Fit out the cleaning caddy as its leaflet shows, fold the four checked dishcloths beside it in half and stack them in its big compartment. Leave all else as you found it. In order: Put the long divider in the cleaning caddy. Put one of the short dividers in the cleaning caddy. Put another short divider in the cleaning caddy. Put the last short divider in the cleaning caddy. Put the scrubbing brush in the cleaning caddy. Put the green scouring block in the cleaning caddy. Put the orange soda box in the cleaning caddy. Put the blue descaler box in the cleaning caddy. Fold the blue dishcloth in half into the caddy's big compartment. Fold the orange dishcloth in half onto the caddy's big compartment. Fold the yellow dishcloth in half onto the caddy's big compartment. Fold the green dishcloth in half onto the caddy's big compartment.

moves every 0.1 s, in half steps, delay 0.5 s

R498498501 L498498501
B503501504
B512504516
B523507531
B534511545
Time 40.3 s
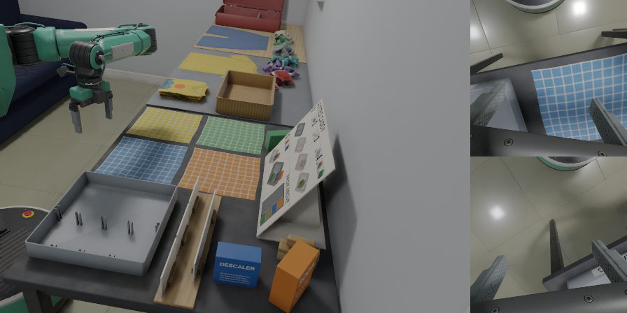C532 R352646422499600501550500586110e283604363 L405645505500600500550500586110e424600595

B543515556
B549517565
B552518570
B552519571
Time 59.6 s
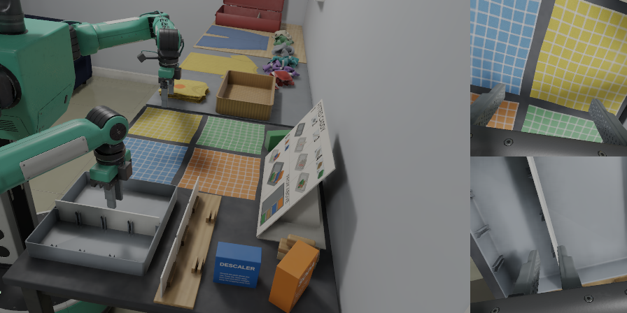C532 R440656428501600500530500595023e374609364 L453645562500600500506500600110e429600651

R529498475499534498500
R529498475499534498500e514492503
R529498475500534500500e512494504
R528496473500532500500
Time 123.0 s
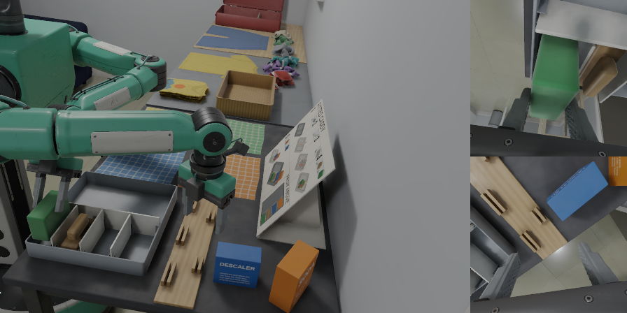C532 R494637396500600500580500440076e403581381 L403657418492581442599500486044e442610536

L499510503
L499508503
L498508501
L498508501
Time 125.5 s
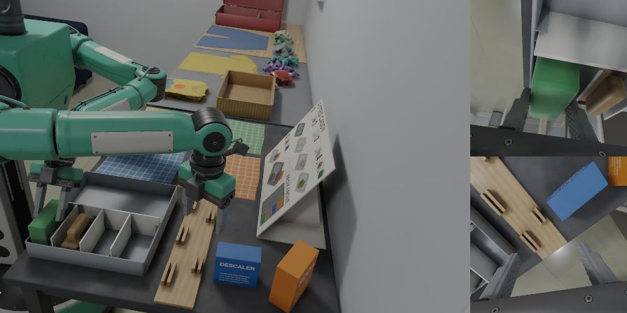C532 R494637396500600500580500440076e403581381 L402664418492581442599500486044e441619536

L498508501
L498496501
hold
hold
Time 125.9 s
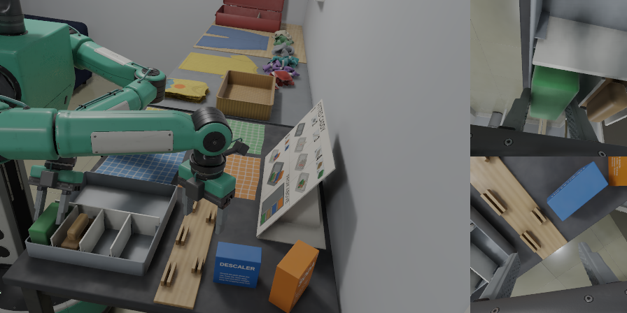C532 R494637396500600500580500440076e403581381 L402667418492581442599500486044e441620536

hold
hold
hold
hold
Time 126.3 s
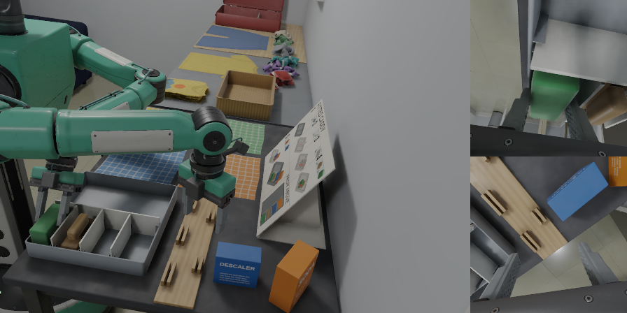C532 R494637396500600500580500440076e403581381 L402667418492581442599500486044e441620536

hold
L498498501500500500505
hold
L497498502
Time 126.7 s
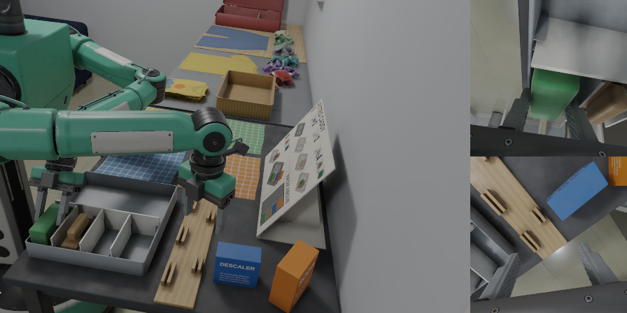C532 R494637396500600500580500440076e403581381 L402667418492581442599500486044e441620536

hold
hold
hold
L499484506
L500466507
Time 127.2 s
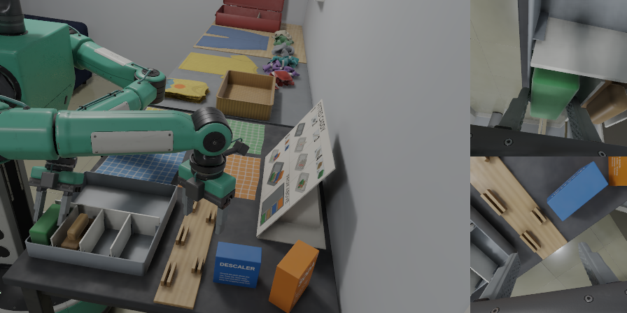C532 R494637396500600500580500440076e403581381 L402667418492581442599500486049e441620536

L500446510
L501434516
L512436535504494499500
L524446556507488500500
L536464573510484500500e527464549
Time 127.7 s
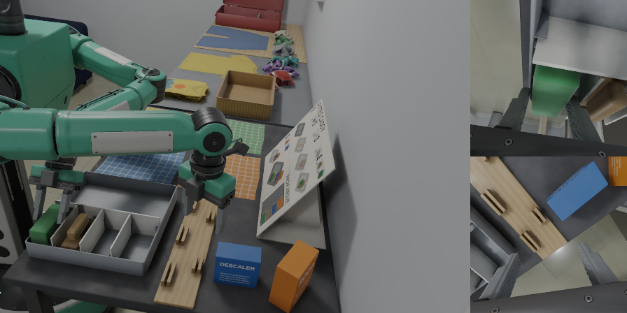C532 R494637396500600500580500440076e403581381 L402663419492581442599500486049e441619536

L541478581513482501500
L542484582516480501500
L544486584516480501500
L544486584514482500500
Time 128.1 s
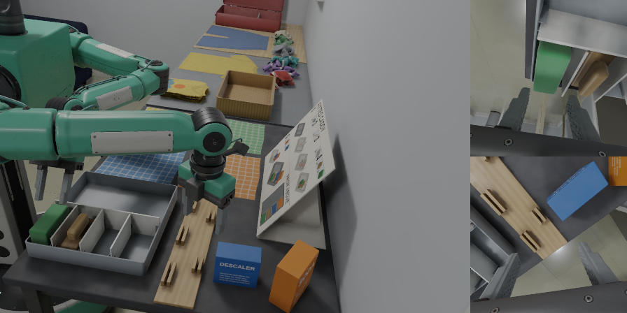C532 R494637396500600500580500440076e403581381 L406650428495583445600500492049e445611541

L544486584514482500500
L542488585514480500500
L542488582516478501500e510474556
L539490578515474504500e508476553
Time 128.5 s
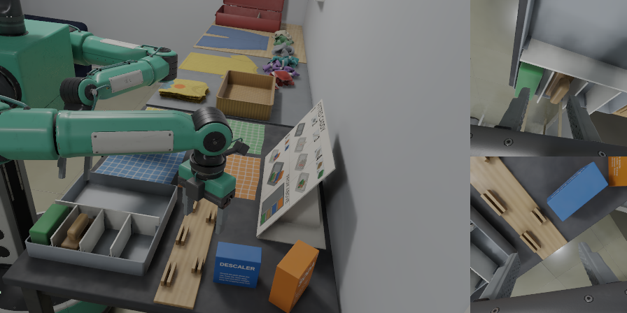C532 R494637396500600500580500440076e403582381 L416647446502589453600501506049e450605554

L534494574512470506500e507486556
L534496574510470508500
L534496574513470508500
L536494573513468508500
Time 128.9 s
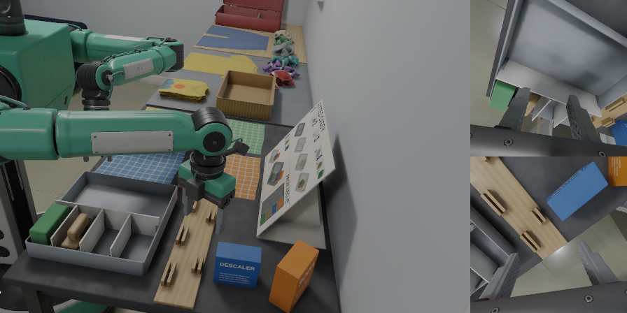C532 R494637396500600500580500440076e402582381 L424645461507592463598501519049e453600568

L533496572513468508500
L533496572511470509500
L533496572511470509500
L533494572513468508500
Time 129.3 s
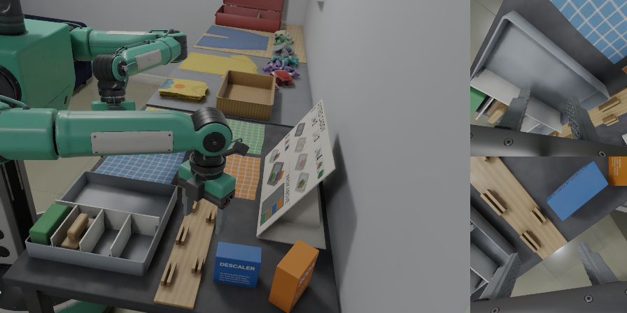C532 R494637396500600500580500440076e402581381 L433644479509596474590504544049e454598580

L533494572513468508500
L533496572512468506500e492490552
L533496572512470506500e491490550
L529494567510472508500e491494543
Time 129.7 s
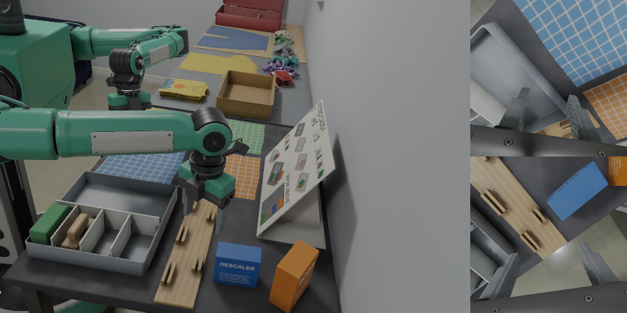C532 R494637396500600500580500440076e402581381 L440643493507598483579505561049e454597592

L525496558510474508500e492496537
L519496545509480506500
L513496533505486504500
L507496517
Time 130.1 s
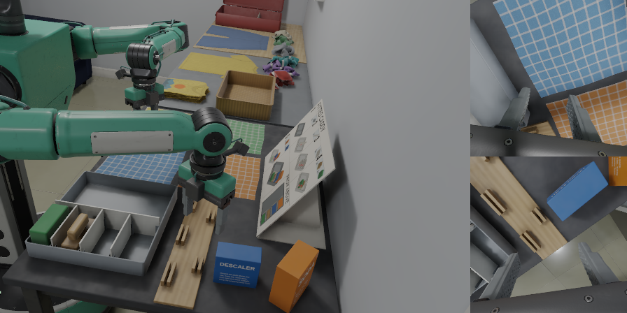C532 R494637396500600500580500440076e402582381 L448643510504600495560502580049e452595603

L501498509
hold
hold
B501499501
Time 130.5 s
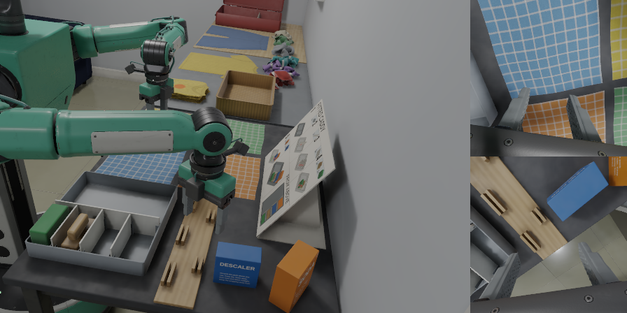C532 R494637396500600500580500440076e402582381 L452642518500600500549500587049e450594610

B505493511
B513482528
L502500499 B521472545
B525466553
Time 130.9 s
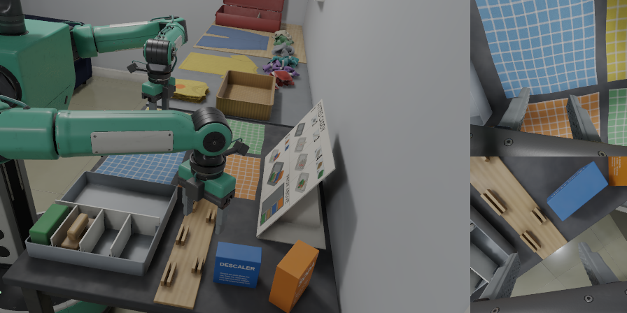C532 R494637396500600500580500440076e402582381 L453642519500600500548500588049e450594611

B524467551
B519474540
B510486523
hold
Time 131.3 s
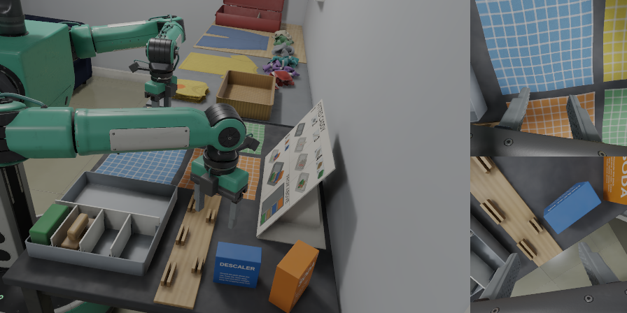C532 R512637403500600500586500448076e418582380 L459642521500600500540500592049e448594612

hold
hold
hold
hold
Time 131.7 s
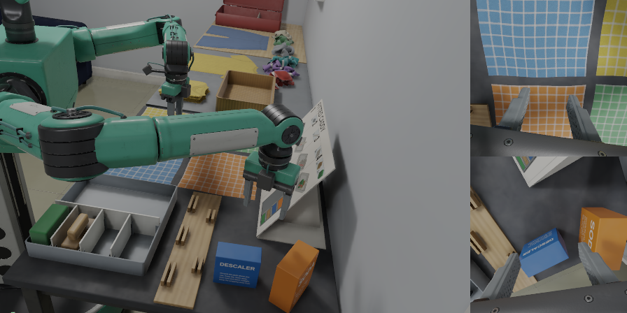C532 R530637412500600500590500457076e442581379 L465642524499600500530500595049e444594614

hold
hold
hold
hold
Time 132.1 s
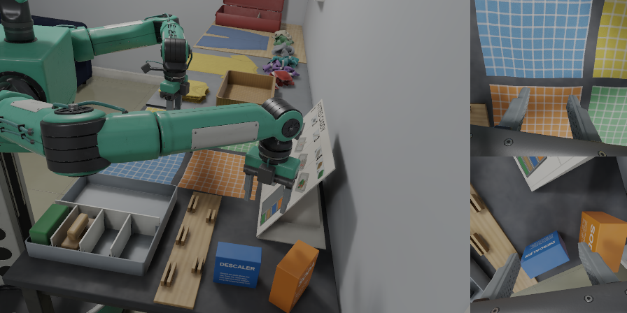C532 R529637412500600500590500457076e442582379 L464642524500600500530500595049e444594614

R500498500
R505500494500502500500
R511502485500504500500
R521506474500508500500
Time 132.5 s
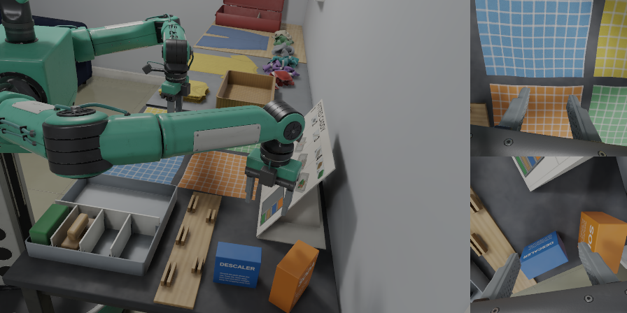C532 R529637412500600500590500457076e442582379 L464642524500600500530500595049e444594614

R528508466500510500500
R535510459499512498500
R539512454499512498500
R539512454500512500500
